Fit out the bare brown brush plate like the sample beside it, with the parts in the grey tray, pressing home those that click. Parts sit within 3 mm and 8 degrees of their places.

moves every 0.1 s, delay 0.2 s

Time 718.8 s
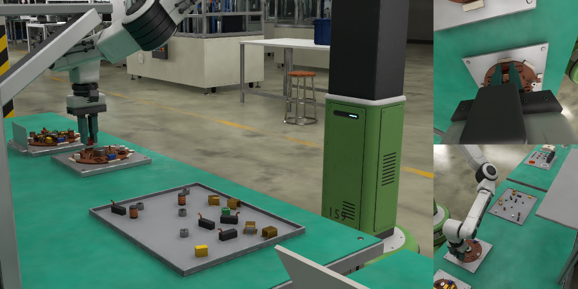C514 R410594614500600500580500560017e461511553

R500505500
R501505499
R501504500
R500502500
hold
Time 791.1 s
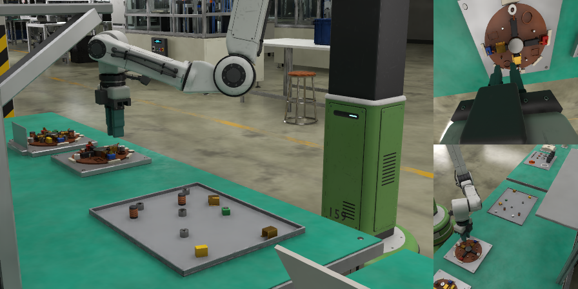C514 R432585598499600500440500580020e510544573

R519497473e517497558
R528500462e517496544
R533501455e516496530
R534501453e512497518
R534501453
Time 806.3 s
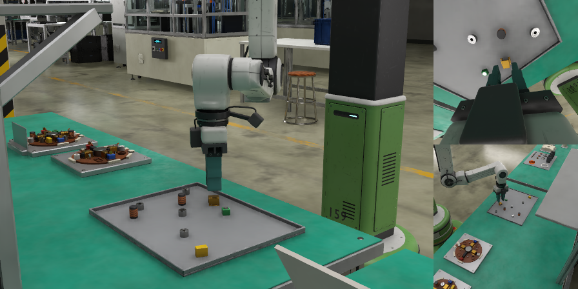C514 R495593515500600500492500600027e527546593

R499509501
R499513501500499500500
R499513500
R500511500
R500509500
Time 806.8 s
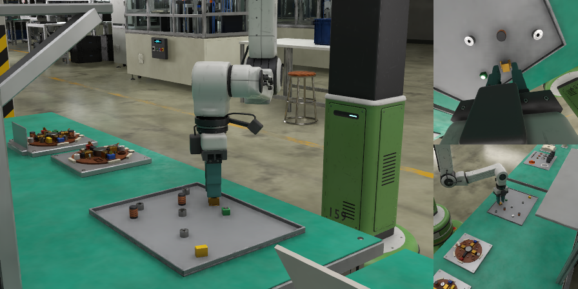C514 R495598515500600500490500600027e527546593

Re497500503
R500501500
hold
R500500500500500500473
hold
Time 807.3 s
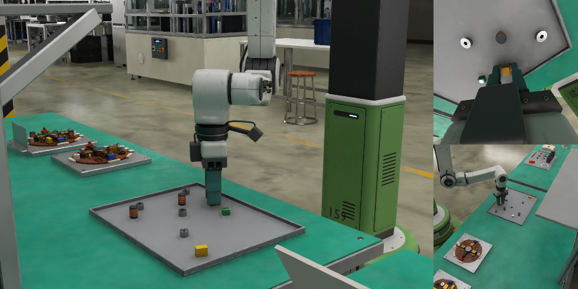C514 R495601515500600500491500600027e526546594

hold
hold
hold
hold
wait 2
R500490500
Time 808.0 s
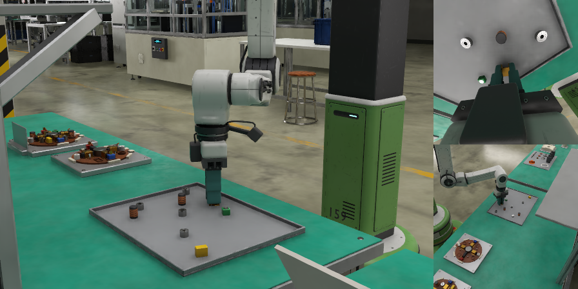C514 R495601515500600500491500600016e526546594

R499480502
R493470509500503500500
R484466518500506500500
R475471529500509500500
R468481537500512500500
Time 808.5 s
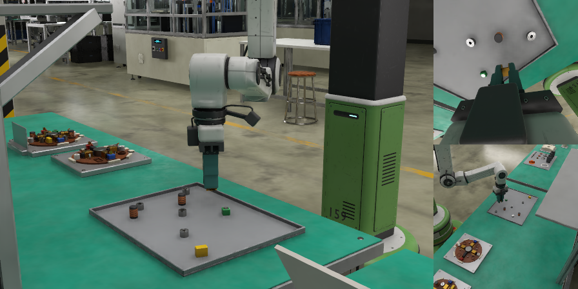C514 R493591518500600499494501600016e527546594

R465490540501513500500
R464495541501513500500
R463497541500513500500
R464499542500513500500e501499508
R464500542500513500500
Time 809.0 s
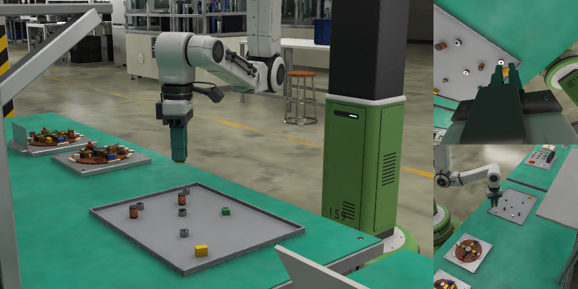C514 R475583538500600499516501599016e528545600

R463500542501513501500
R463500541501513501500
R464500541500513501500
R464499542500514500500
R464499542501514500500
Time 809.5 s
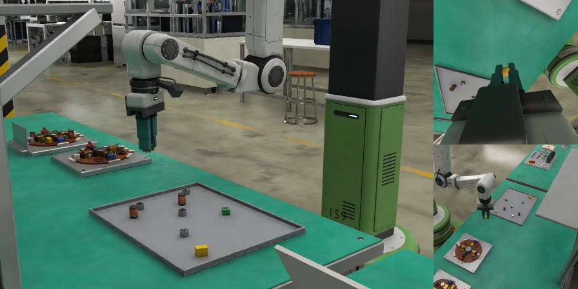C514 R455583561500600500540500592016e528545600

R463500541501513501500
R463500541501513501500
R464500542500513500500
R464500542500513500500
R463500541501513501500
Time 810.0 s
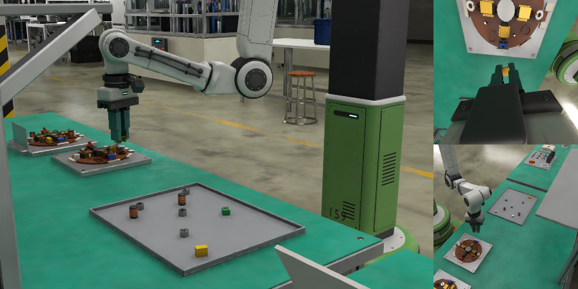C514 R435583584500600499562501579016e519546586

R464501540501513501500
R468506536501511500500
R474511529501509500500
R484513516501505501500
R494512505501502501500
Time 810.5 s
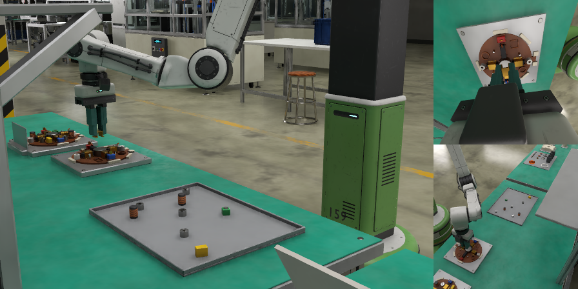C514 R417586605500600499578500563016e494539571

R498507500
hold
hold
hold
hold
R500500500
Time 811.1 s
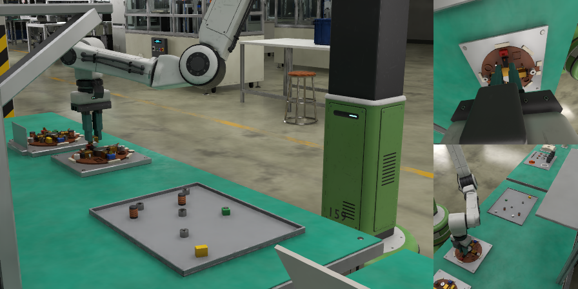C514 R414590607500600500580500560016e490537572

R500502500
R500505501
R500506501
R500505500
R500505500
R500505500
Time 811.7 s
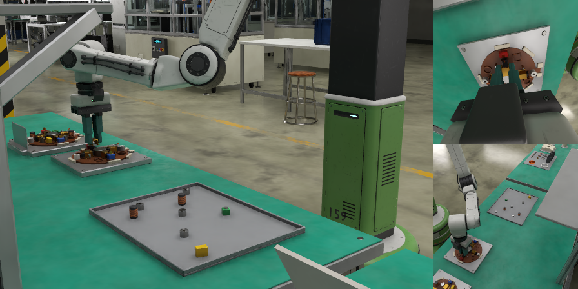C514 R414592608500600500580500560016e490538572

R500505500
R501505500
R501506500
R500506500
R500505500
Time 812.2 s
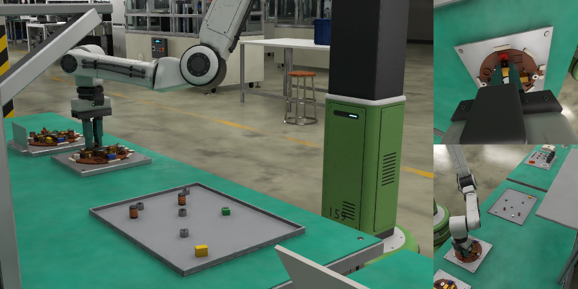C514 R414595607500600500580500560016e490538572

R500503500
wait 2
R500506500
R500509500
R500512500
R500513500
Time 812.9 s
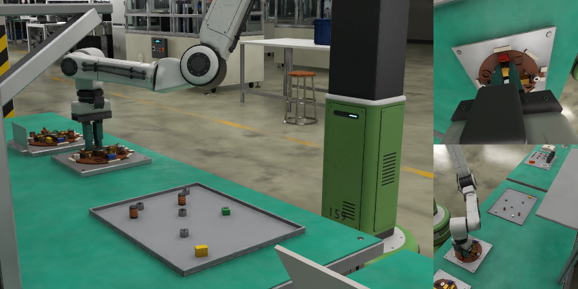C514 R414597607500600500580500560016e490538572

R500514500
hold
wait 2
R500507500
R501502500500500500510
R501501500500500500504
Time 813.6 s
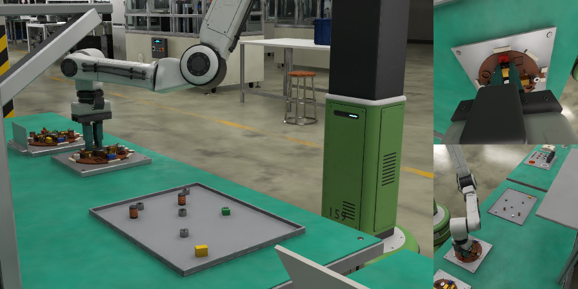C514 R414597607500600500580500560016e490538572

hold
R500500500
hold
hold
hold
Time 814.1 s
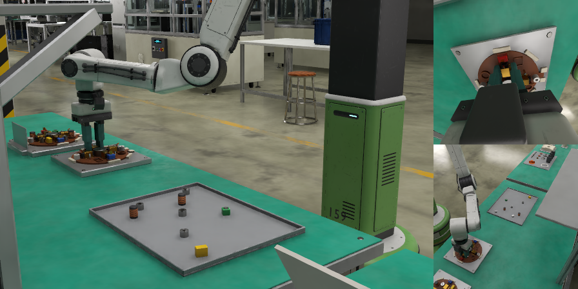C514 R414597608500600500580500560020e490538573

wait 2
R500491500e499499496
R502481499e500499495
R509472490500497500500
R517470479500493500505
R526478467500490500500
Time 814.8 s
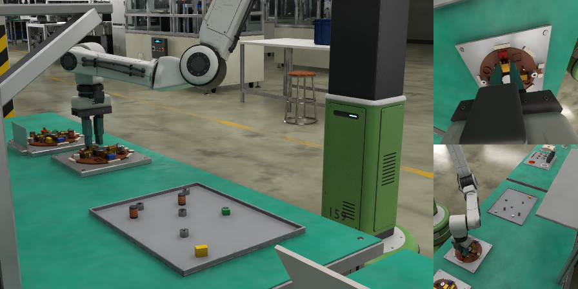C514 R415592607500600500580500561020e490538571

R532488460500488500500
R535495457500487500500
R536499456500487499500
R536500456499487499500
R536500456499487499500
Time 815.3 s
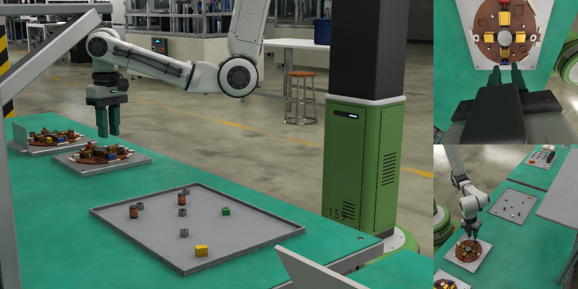C514 R430583587499600501565500576025e510544577

R537501456499487499500
R537501456499487499500
R536501456499487499500
R536501455500487500500
R536501455500487500500
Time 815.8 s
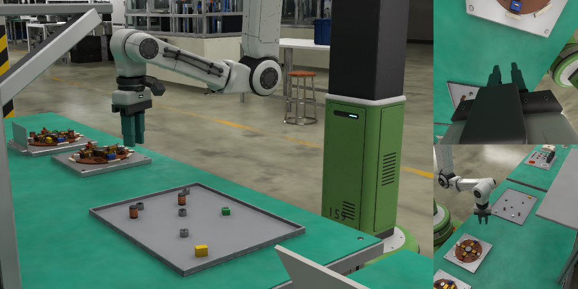C514 R450583564499600500545500589025e525545595

R536500456499487499500
R535500456499487499500
R535500456500488500500e496501496
R535500457500488500500
R536500457500487499500
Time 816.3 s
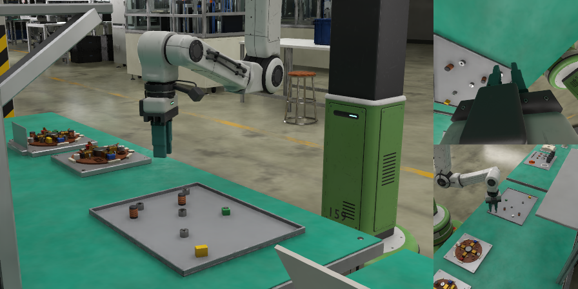C514 R469583540499600500522500597025e527545599

R535500457500487499500
R535500456499487500500
R535502456499487500500
R534506458500488500500
R530513463500489500500
